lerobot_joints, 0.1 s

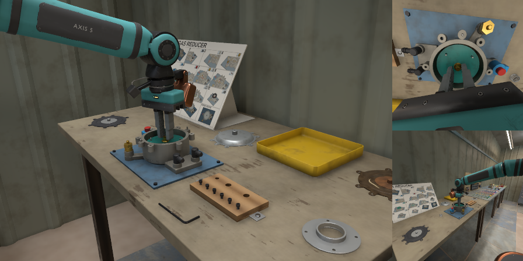R joints 9 8 101 0 71 -19, 699 -97 71, 0 0 -100, -19 98 0, 20. Base. Camera 194 -791 383, 62 70 -34, 74 -68 -5
{"j1.pos": 8.6, "j2.pos": 7.7, "j3.pos": 101.4, "j4.pos": 0.0, "j5.pos": 71.5, "j6.pos": -19.4, "grip.pos": 18, "forward.pos": 0.0, "left.pos": 0.0, "turn_left.pos": 0.0}

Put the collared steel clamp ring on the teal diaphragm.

{"j1.pos": 11.5, "j2.pos": 7.6, "j3.pos": 98.0, "j4.pos": 0.4, "j5.pos": 75.1, "j6.pos": -21.9, "grip.pos": 18, "forward.pos": 0.0, "left.pos": 0.2, "turn_left.pos": 0.0}
